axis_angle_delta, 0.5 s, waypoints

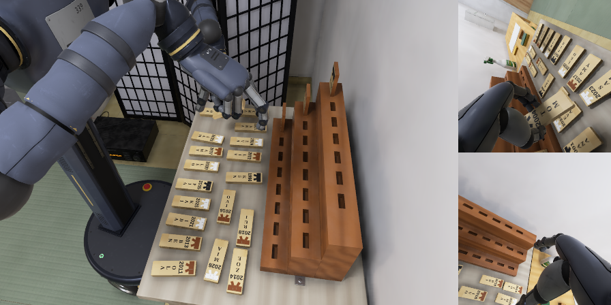R 540 -102 1205, 0 -1 -100, 100 0 0, 96, tips 15 -12 123, 24 105 124, 6 106 125, -10 40 67, -21 39 59. L 420 194 947, 45 8 -89, -20 98 -1, 30, tips 15 -25 124, 24 -70 125, 6 -70 125, -10 -41 57, -22 -41 51. Base. Camera 708 -489 1585, -27 60 -76, 93 36 -5

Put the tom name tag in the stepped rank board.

right position: 0.0 0.0 0.0; rotation: 0.10 -0.99 0.01 0.8; thumb: 0.0 0.0 0.0; index: 0.0 0.0 0.0; middle: -0.1 0.0 0.0; ring: 0.0 0.0 -0.1; little: 0.0 0.0 0.0
left position: 8.4 -3.6 7.4; rotation: 0.22 -0.98 -0.01 18.8; gripper: 1.5; thumb: 0.3 -2.9 -1.0; index: -0.1 1.4 -0.4; middle: -0.1 1.5 -0.6; ring: -0.1 -0.1 -0.1; little: 0.0 0.0 0.0
base: -0.1 0.0 0.0
